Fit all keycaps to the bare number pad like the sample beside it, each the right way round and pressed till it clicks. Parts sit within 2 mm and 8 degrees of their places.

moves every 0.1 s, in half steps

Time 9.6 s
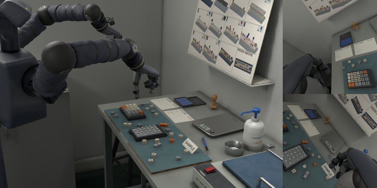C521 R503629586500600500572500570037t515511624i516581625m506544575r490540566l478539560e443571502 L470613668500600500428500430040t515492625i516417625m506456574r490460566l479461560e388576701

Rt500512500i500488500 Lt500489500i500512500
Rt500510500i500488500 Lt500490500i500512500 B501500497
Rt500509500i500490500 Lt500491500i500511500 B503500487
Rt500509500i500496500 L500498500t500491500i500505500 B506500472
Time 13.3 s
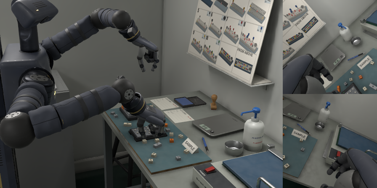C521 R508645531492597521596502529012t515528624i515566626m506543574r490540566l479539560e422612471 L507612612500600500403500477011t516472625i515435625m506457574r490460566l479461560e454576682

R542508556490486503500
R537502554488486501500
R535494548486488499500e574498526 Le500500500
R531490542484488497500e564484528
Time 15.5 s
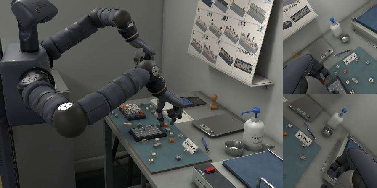C521 R523642549492600496590509543012t515528624i515566626m506543574r490540566l479539560e452609482 L503615608490598480404486476011t516472625i515435625m506457574r490460566l479461560e452575688

L465500478457490525500e488502535
L460494476452488529500e484502539
L458484475446484533500e481504543
L458474475442480538500e479506545
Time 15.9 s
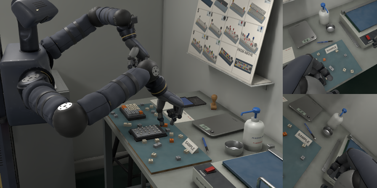C521 R523642549492600496590509543012t515528624i515566626m506543574r490540566l479539560e452609482 L493613601474578444413456479011t516472625i515435625m506457574r490460566l479461560e449576696

L461464478440476542500e477506548
L463450482437472546500e473508550
L469438488433466552500e469510552
L480428495429462556500e467510552
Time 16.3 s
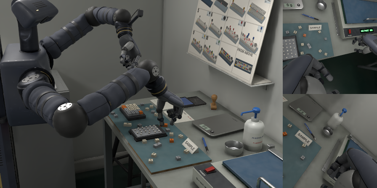C521 R523642549492600496590509543012t515528624i515566626m506543574r490540566l479539560e452609482 L486603596470541414433427489011t516472625i515435625m506457574r490460566l479461560e443577706

L492418506430460560500e465512552
L505414522428456567500e463514552
L520414539426454571500e459518553
L534420556426452575500e457518551
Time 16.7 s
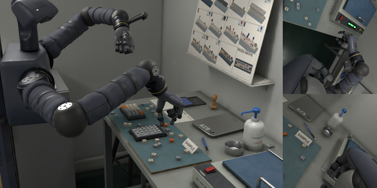C521 R523642549492600496590509543012t515528624i515566626m506543574r490540566l479539560e452609482 L487581599501474403478406525011t516472625i515435625m506457574r490460566l479461560e435580717

L545432573427452579500e455520549
L554446589425450581500e453522549
L559466605425450583500e453526545
L559490617427450583500e449526543
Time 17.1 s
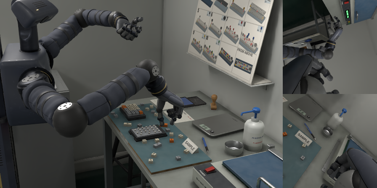C521 R523642549492600496590509543012t515528624i515566626m506543574r490540566l479539560e452609482 L500568619558447438512431571011t516472625i515435625m506457574r490460566l479461560e425584727

L554516625427450583500
L544540628427450585500
L532562626429450585500e446524533
L516580621433452582500e446526531
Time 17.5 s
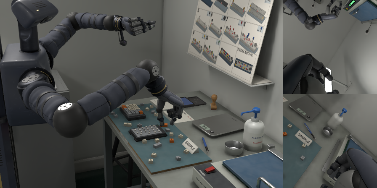C521 R523642549492600496590509543012t515528624i515566626m506543574r490540566l479539560e452609482 L511575645595472485509479597011t516472625i515435625m506457574r490460566l479461560e414589735

L499596612437452580500e450528527
L482606599439454578500
L465612584443456576500
L450612569448458573500
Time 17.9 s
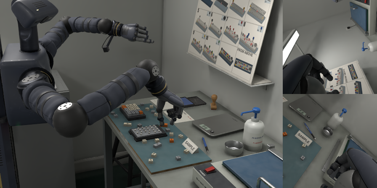C521 R523642549492600496590509543012t515528624i515566626m506543574r490540566l479539560e452609482 L508602671590539520469524592011t516472625i515435625m506457574r490460566l479461560e403596741

L437606554452460571500
L428598540456464567500
L424590531462468562500
L421580521467470556500
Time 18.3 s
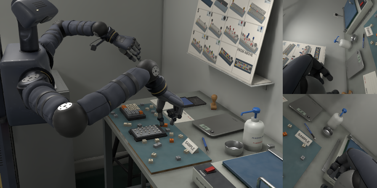C521 R523642549492600496590509543012t515528624i515566626m506543574r490540566l479539560e452609482 L495623680558579520437528572011t516472625i515435625m506457574r490460566l479461560e393601743

L423568513471474552500
L428556504475478548500
L434546500479480541500
L442536500484484535500
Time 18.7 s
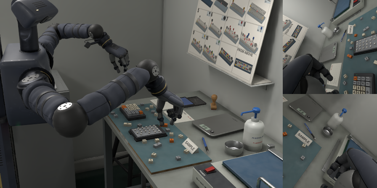C521 R523642549492600496590509543012t515528624i515566626m506543574r490540566l479539560e452609482 L475639682519598508416512552011t516472625i515435625m506457574r490460566l479461560e387605744

L452526499486488529500
L462518496489492523500
L474514498493494516500
L486508499
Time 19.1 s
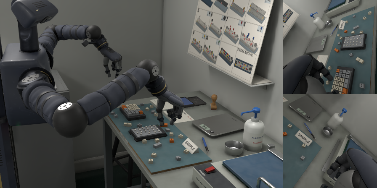C521 R523642549492600496590509543012t515528624i515566626m506543574r490540566l479539560e452609482 L466643681502600500411501546011t516472625i515435625m506457574r490460566l479461560e384607745

L494502498498498504500
hold
hold
hold
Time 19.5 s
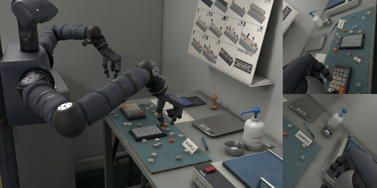C521 R523642549492600496590509543012t515528624i515566626m506543574r490540566l479539560e452609482 L465644681500600500411500545011t516472625i515435625m506457574r490460566l479461560e384607745

L500520500502502498500
L500546500500504498500
L500576502500506500500e492512500
L500600502500506500500
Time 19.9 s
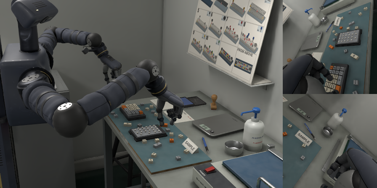C521 R523642549492600496590509543012t515528624i515566626m506543574r490540566l479539560e452609482 L465655681500600500412500548011t516472625i515435625m506457574r490460566l479461560e383609745

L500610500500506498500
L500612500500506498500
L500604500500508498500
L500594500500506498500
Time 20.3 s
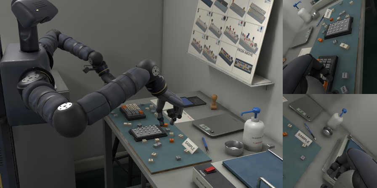C521 R523642549492600496590509543012t515528624i515566626m506543574r490540566l479539560e452609482 L465679681501600500415501552011t516472625i515435625m506457574r490460566l479461560e384613745

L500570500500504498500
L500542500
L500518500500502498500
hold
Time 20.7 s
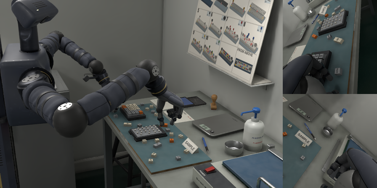C521 R523642549492600496590509543012t515528624i515566626m506543574r490540566l479539560e452609482 L465687681502600500416502554011t516472625i515435625m506457574r490460566l479461560e387615745

hold
hold
hold
L511478511500492502500
L522452525500482504500
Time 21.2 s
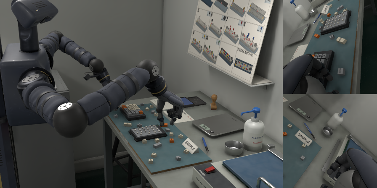C521 R523642549492600496590509543012t515528624i515566626m506543574r490540566l479539560e452609482 L467684683501600500413501550011t516472625i515435625m506457574r490460566l479461560e386615745

L537420540502470504500e498478498
L547396553504460506500e508466498
L554382559504456508500
L554382559502456508500
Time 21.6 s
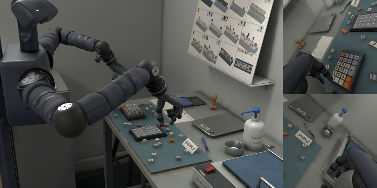C521 R523642549492600496590509543012t515528624i515566626m506543574r490540566l479539560e452609482 L477661694497600501403496523011t516472625i515435625m506457574r490460566l479461560e388609745

L552388557500460508500
L545400551500464508500
L534428536502472506500
L521456521502482502500
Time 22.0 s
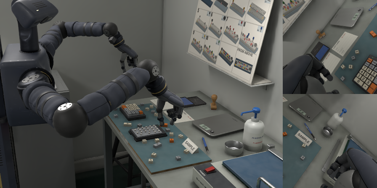C521 R523642549492600496590509543012t515528624i515566626m506543574r490540566l479539560e452609482 L485643703491600500400491499011t516472625i515435625m506457574r490460566l479461560e394602743

L509480511
hold
hold
hold
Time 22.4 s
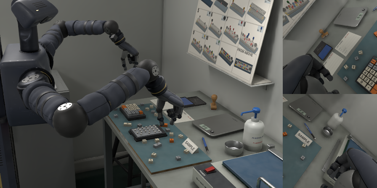C521 R523642549492600496590509543012t515528624i515566626m506543574r490540566l479539560e452609482 L486641705492600500400492498011t516472625i515435625m506457574r490460566l479461560e395601743

L492522495500512498500
L479548489500526494500
L465580484497544490500
L455604479497558486500e438546508
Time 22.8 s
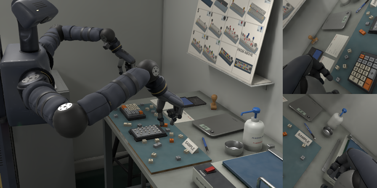C521 R523642549492600496590509543012t515528624i515566626m506543574r490540566l479539560e452609482 L481654702497600501402497522011t516472625i515435625m506457574r490460566l479461560e390606744

L450616475495564484500
L450616473491566485500
L452612477491562487500
L459600483491556487500
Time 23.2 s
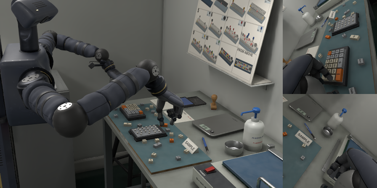C521 R523642549492600496590509543012t515528624i515566626m506543574r490540566l479539560e452609482 L471678696507600495423508563011t516472625i515435625m506457574r490460566l479461560e379614745

L471572488491542491500
L481544491496526494500
L492520495498512498500
hold
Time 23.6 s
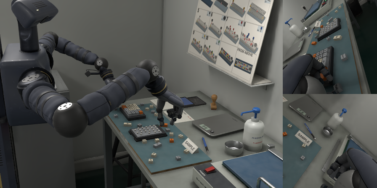C521 R523642549492600496590509543012t515528624i515566626m506543574r490540566l479539560e452609482 L468686695509599490435513574011t516472625i515435625m506457574r490460566l479461560e379616745

L500500500
hold
L500502500
L500514500
L500526500t499496500i500505500
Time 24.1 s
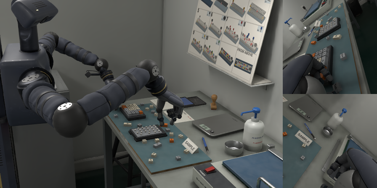C521 R523642549492600496590509543012t515528624i515566626m506543574r490540566l479539560e452609482 L468688695509599490434513574011t516472625i515435626m506457574r490460566l479461560e380616745

L500522500t499495500
Lt500495500i501506500
L500502500t500495500i501506500
L500502500t500498499i500502499
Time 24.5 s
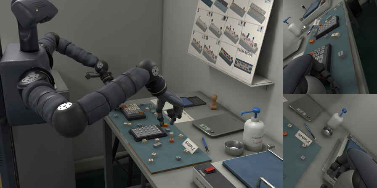C521 R523642549492600496590509543012t515528624i515566626m506543574r490540566l479539560e452609482 L468690695509599490435513574005t515468625i516440626m506457574r490460566l479461560e381617745

Lt500498499m500500499r500500499l500500499
Li500501499
Ll500500498
Lm500500499r500500499
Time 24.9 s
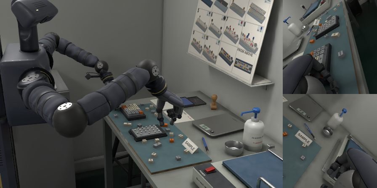C521 R523642549492600496590509543012t515528624i515566626m506543574r490540566l479539560e452609482 L468690695509599490435513574005t515468624i516440625m506457573r490460565l478461559e381617745

L500498500
L500484500
L504466496500494500500
L513458483500478500500
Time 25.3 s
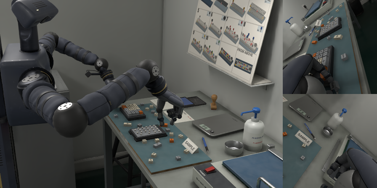C521 R523642549492600496590509543012t515528624i515566626m506543574r490540566l479539560e452609482 L468686694509599491432513572005t515468624i516440625m506456573r490460565l478461558e380616745

L520458473502464500500
L526468466502458500500
L526482466500456500500
L526494466498456500500
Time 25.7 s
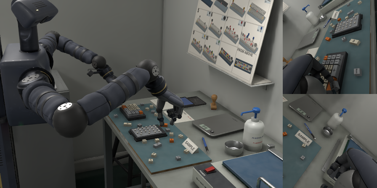C521 R523642549492600496590509543012t515528624i515566626m506543574r490540566l479539560e452609482 L473680687511599495413512548005t515468624i516440625m506456573r490460565l478461558e382615745

L526500466498456500500
L528500464500454500500
L534498460500446500500
L537498456500440500500
